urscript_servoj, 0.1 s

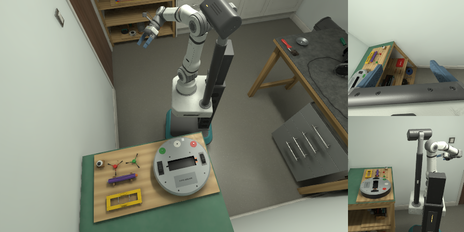R joints 54 -15 131 59 87 91, 359 -83 1197, 59 65 -48, 49 -76 -42, 110. Torso joints 464. Base. Camera 125 834 1930, 2 -48 -88, -100 -2 -1
servoj([0.9456, -0.2639, 2.2838, 1.0376, 1.5237, 1.5870])
rq_move(0)
set_torso([0.464])
set_base([0.000, 0.000, 0.0000])

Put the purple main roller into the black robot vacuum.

servoj([0.9488, -0.2630, 2.2833, 1.0373, 1.5264, 1.5854])
set_base([0.047, 0.003, 0.0784])
